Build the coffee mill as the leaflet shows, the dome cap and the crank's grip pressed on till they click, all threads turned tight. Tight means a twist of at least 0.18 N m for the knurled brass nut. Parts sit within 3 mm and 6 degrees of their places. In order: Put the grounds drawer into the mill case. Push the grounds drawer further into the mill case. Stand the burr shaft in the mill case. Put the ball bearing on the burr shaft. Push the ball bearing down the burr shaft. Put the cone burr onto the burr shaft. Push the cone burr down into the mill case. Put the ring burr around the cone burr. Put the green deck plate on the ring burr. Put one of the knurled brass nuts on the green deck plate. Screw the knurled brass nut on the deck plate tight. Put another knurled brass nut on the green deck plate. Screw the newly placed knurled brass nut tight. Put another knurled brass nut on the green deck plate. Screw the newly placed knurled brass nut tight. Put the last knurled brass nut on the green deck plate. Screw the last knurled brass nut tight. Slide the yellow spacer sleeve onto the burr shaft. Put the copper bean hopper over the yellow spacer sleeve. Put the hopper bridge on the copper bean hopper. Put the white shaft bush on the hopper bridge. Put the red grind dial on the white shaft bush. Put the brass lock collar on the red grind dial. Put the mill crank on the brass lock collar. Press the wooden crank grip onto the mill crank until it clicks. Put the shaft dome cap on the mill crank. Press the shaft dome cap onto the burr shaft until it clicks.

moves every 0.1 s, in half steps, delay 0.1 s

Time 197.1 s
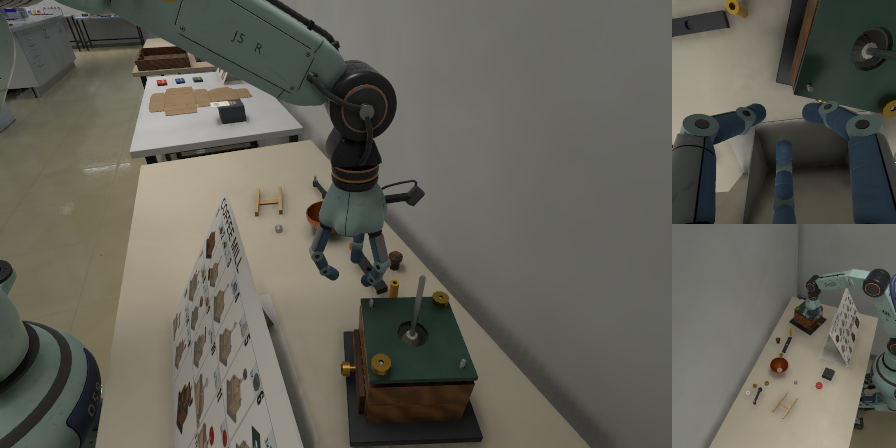C535 R504589350499600500475499403041t500472646i525514647m475515647e427489334

R503520605502490499500
R507524602500492500500
R507528602500492500500
R509534602502492499500
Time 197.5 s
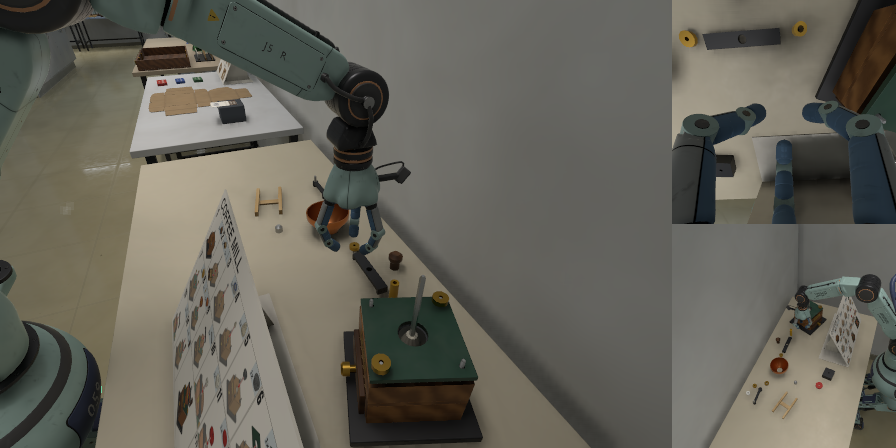C535 R505594373499600499481499402041t500472646i525514647m475515647e431494343

R509538597502490499500
R509544597502490499500
R510548593502492499500
R510556587502494499500
